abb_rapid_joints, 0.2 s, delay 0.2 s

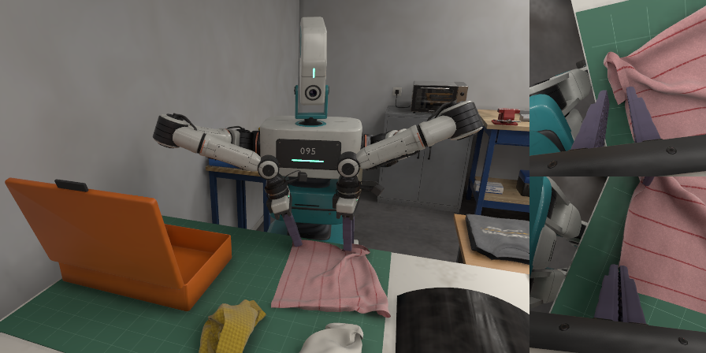R joints 114 31 -112 137 -84 49 5, 264 -16 26, -4 34 -94, 99 11 0, 2. L joints 126 33 -120 139 -71 66 173, 255 140 30, -6 6 -100, 98 -18 -7, 27. Torso joints 404. Base. Camera 1317 96 629, -92 -19 -34, -19 98 -1
T_ROB_R: MoveAbsJ [113.8,30.6,-112.3,136.6,-84.2,48.9,5.5], vmax, fine, tool0;
T_ROB_R: g_MoveTo 1.7;
T_ROB_L: MoveAbsJ [125.7,32.8,-119.9,139.2,-71.3,66.1,172.7], vmax, fine, tool0;
T_ROB_L: g_MoveTo 27.3;
Set_torso [404.2];
Set_base [0.0,0.0,0.0];

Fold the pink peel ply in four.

T_ROB_R: MoveAbsJ [113.8,30.6,-112.3,136.6,-84.2,48.9,5.4], vmax, fine, tool0;
T_ROB_R: g_MoveTo 0.1;
T_ROB_L: MoveAbsJ [125.7,32.8,-119.9,139.2,-71.4,66.0,172.6], vmax, fine, tool0;
T_ROB_L: g_MoveTo 0.3;
Set_base [0.0,-0.1,0.0];
